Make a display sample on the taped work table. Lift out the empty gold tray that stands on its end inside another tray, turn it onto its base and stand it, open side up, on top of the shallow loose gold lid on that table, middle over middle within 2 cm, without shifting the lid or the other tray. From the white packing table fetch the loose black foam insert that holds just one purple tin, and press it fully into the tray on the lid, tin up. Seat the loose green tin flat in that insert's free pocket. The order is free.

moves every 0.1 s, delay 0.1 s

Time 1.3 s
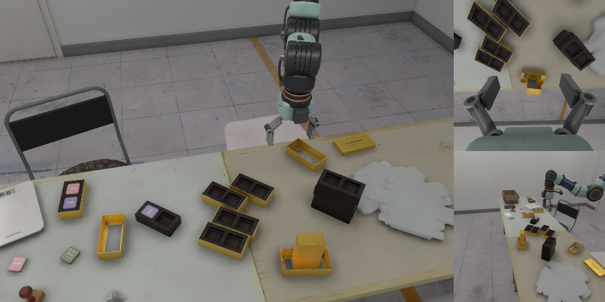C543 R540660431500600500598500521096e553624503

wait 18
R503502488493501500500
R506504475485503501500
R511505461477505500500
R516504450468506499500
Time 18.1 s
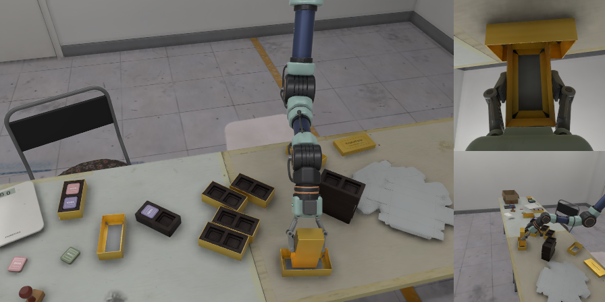C543 R551712387500571429600500499064e557671504

R500473500
R500481500
R500489499
hold
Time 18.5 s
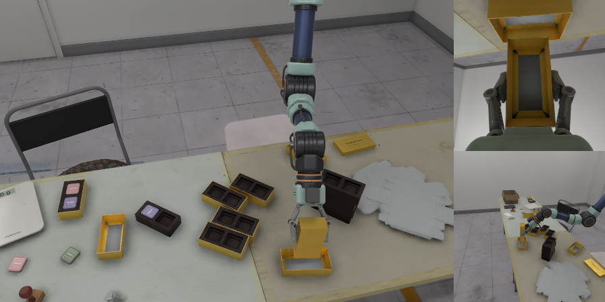C543 R551701387500571429600500499064e557671503

hold
hold
R505489503501501497500
R513477506502503493500
R526468511505505487500
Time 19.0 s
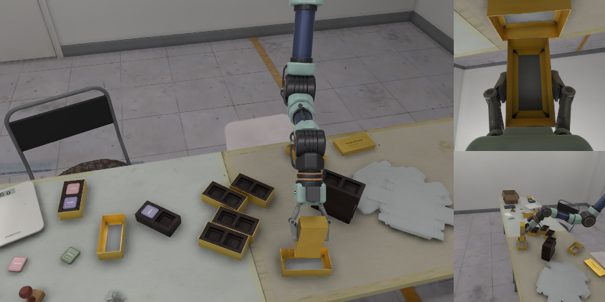C543 R552699387500571430600498499064e557671503

R537466518508507480500
R544469523510509476500
R549474528513510474500
R550480531516509474500
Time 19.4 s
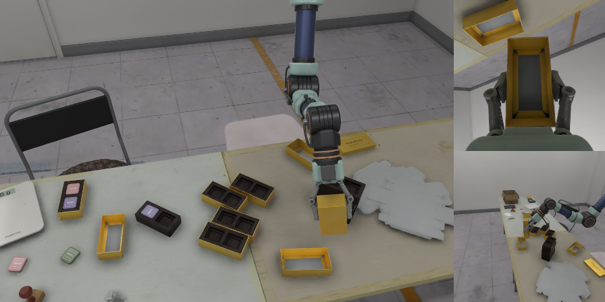C543 R567685395513576437595472486064e560670502

R551484534518510474500
R550489537519510476500
R548493540521509478500
R547497544523509479500
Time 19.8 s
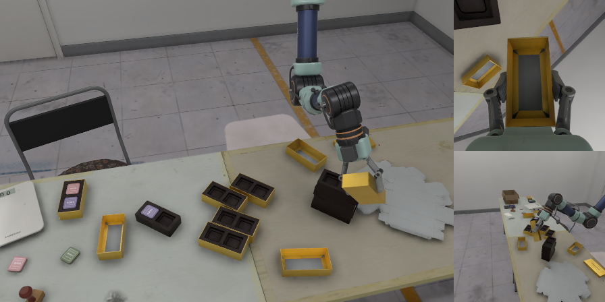C543 R588678409534581453576447463064e564670502

R545501547525509480500
R542506549526509482500
R538509549526508485500
R536514552528507487500
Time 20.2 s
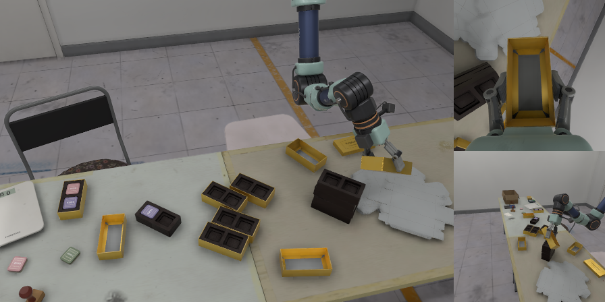C543 R607679429552582475553447434064e567672507

R532518553528506489500
R527523551527505492500
R524529551527505494500
R519535546524504496500
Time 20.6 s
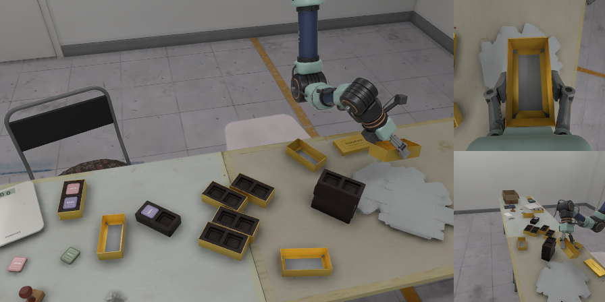C543 R621686451563578502538471412064e567676516

R513538539520503497500
R508534527515501499500
R504524515508500500500
R502513505503500500500
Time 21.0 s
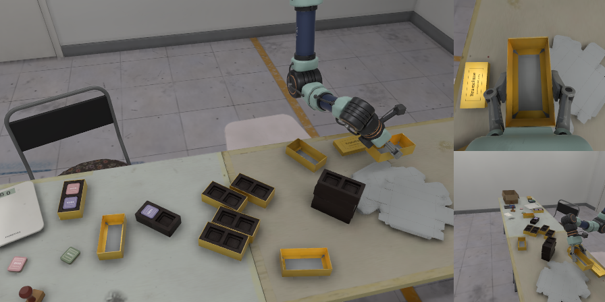C543 R627701468566572521533498406064e566679526

hold
hold
hold
R497502509
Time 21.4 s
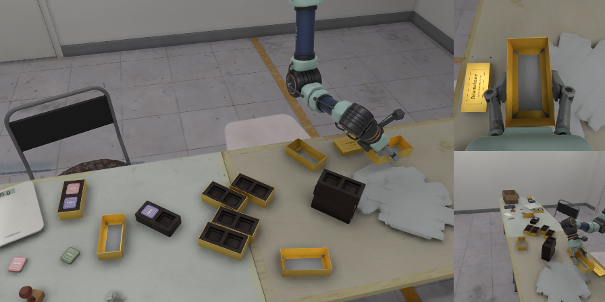C543 R628705470566571523533500406064e566679527

R494505519500501500500
R490509530
R487511536
R486512541500500499500
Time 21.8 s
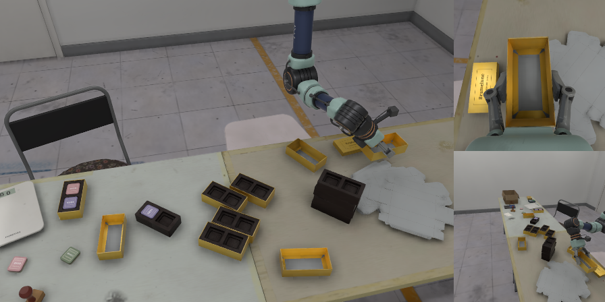C543 R625707477567571523532500405064e563680535

R486512544
R486512544
R486513540501500500500
R489515530
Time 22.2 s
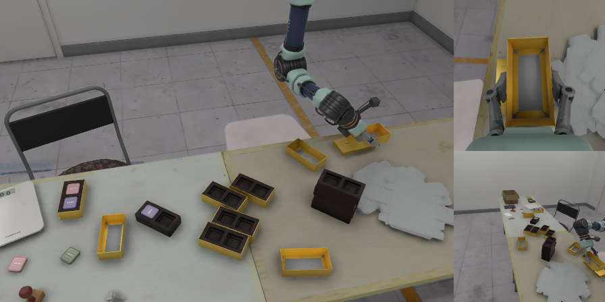C543 R619712496567571522532499405064e557680555

R493518520
R497520509500500500500
R499520503
R500516500
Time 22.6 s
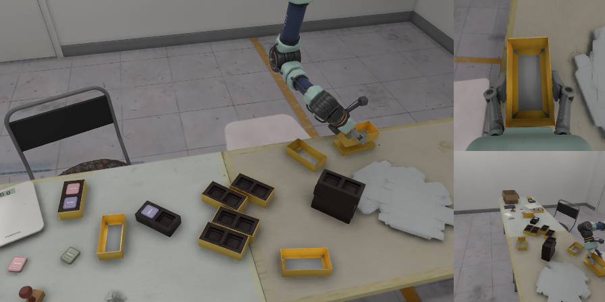C543 R615720505567570522532500405064e554678565

R501511499
R500505500
hold
R500500500
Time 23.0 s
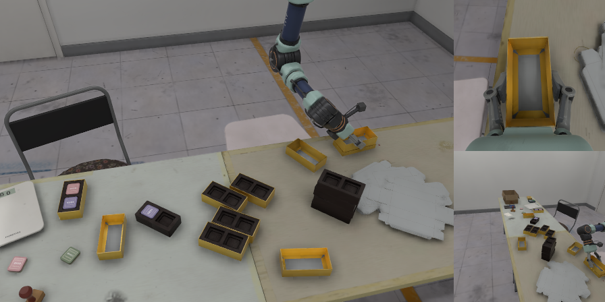C543 R615725505567570522532500405064e554678565

hold
hold
hold
R500500500500500500515
hold
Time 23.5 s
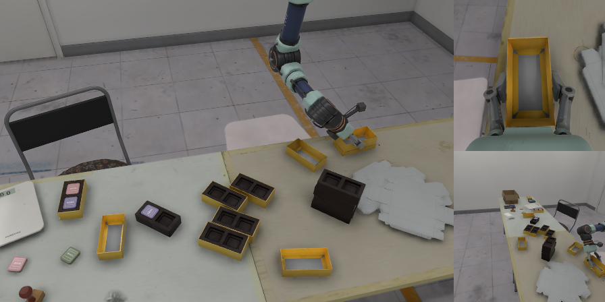C543 R615725505567571522532500405065e554678565

hold
hold
R498495499
R494487498
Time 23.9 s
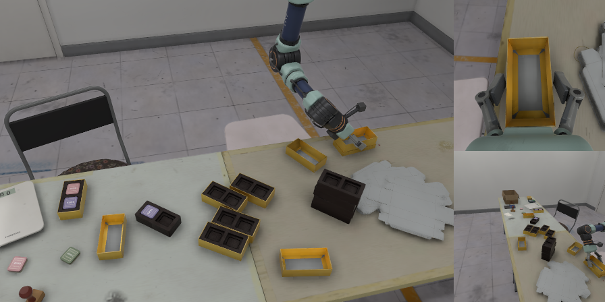C543 R615725505567571522532500405079e554678565

R490478497
R488472496
R488472496
R490477497
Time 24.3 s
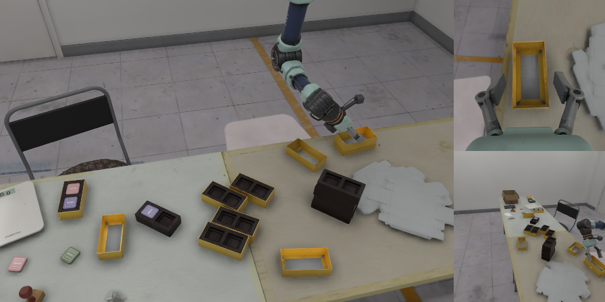C543 R611714504567571522531500405079e556678566

R494486498
R498494499
hold
hold
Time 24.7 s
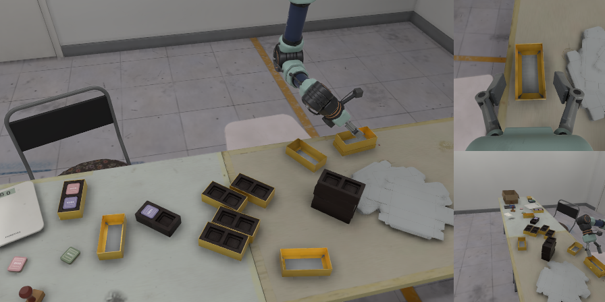C543 R608709503567571522532500405079e557678565

hold
B500495500
B500486500
B500476500
B500466500
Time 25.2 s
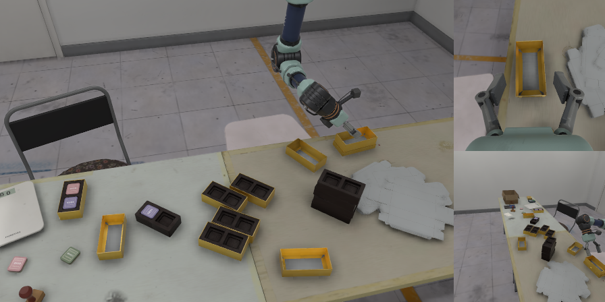C543 R605709503567571522532500405079e555678564

B500458500
B500450500
B500445499
B500440499
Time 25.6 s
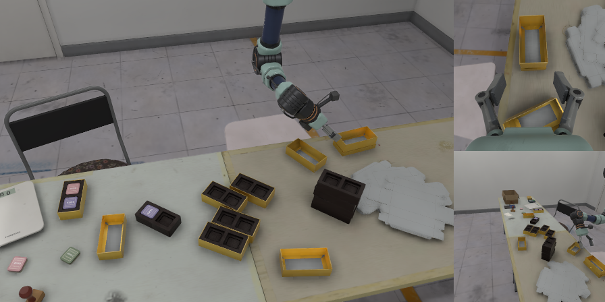C543 R586709498567571522532500405079e537678561

B500435500
B500432500
B500432500
B500434500
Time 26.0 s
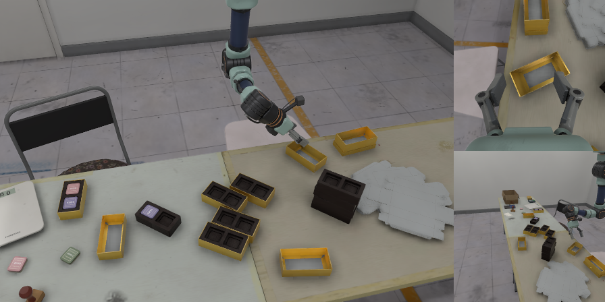C543 R557709492567571522531500405079e510678555

B500435500
B500440499
B500443499
B500450500
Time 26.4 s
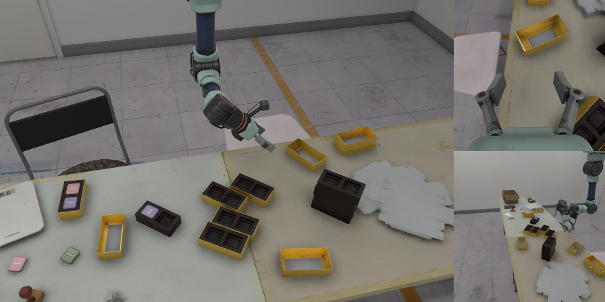C543 R530709487567571522531500405079e482678549

B500458500
B500466500
B500475500
B500485500
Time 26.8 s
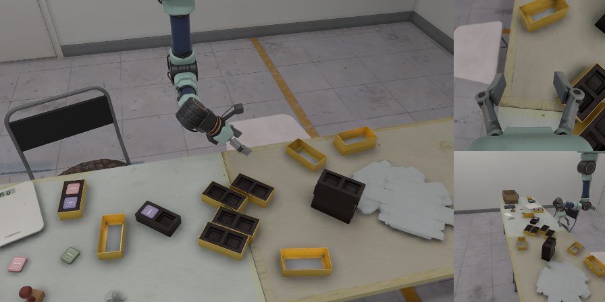C543 R512709483567571522531500405079e463678545

B500494500
hold
hold
hold
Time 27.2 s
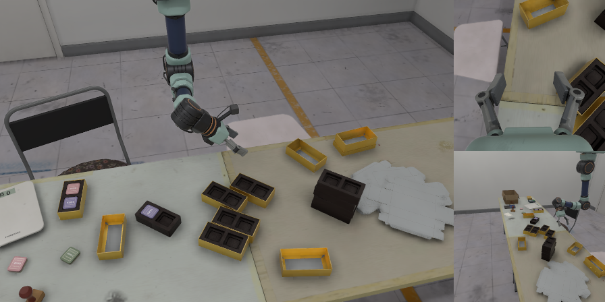C543 R510709482567570522531500405079e459678544

hold
R497497490497500501500
R493494477494500502500
R489495462491499503500
R484499453489499504497
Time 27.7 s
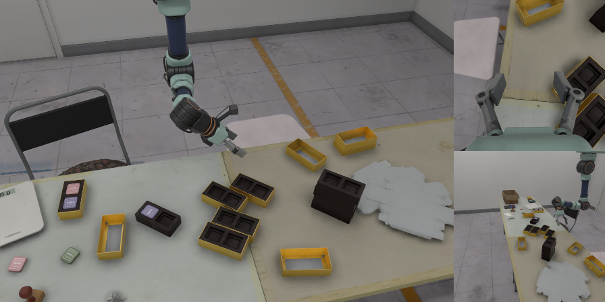C543 R509708478566572519531496405079e460679541

R479502448487499505500
R476504449487498506496
R473505450488497508500
R470506451488497508497
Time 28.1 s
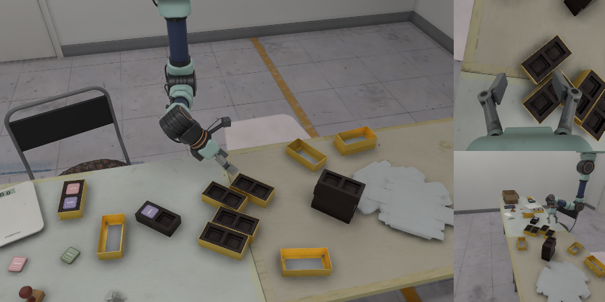C543 R500708456561579507535481408075e462681526

R466506451488497509500
R464506455489497509497
R461505456489496510500
R459505458490495511497
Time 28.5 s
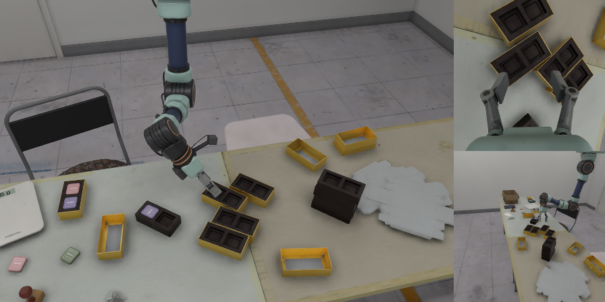C543 R486711435552586496542471414069e461680511

R457505461491495511500
R455504463492495511497
R453503465493494511500
R451503468493494512497
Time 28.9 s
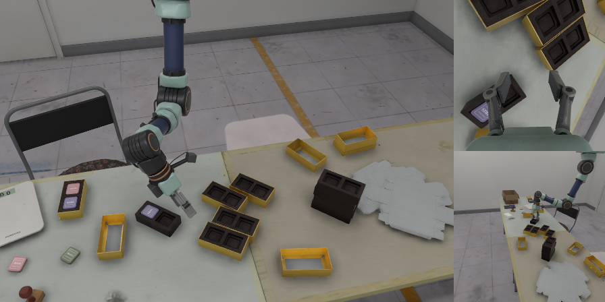C543 R468713417539591488553467422064e458677498

R450503471494494512500
R448503474495493512497
R446502476496492513500
R445502479496492513500
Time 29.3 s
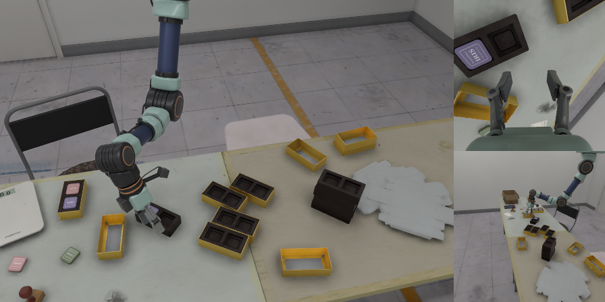C543 R446714404526595483566470431058e452672486

R445502482497492512500
R445502485499492512500
R443503488500492513500
R444503491500492513500
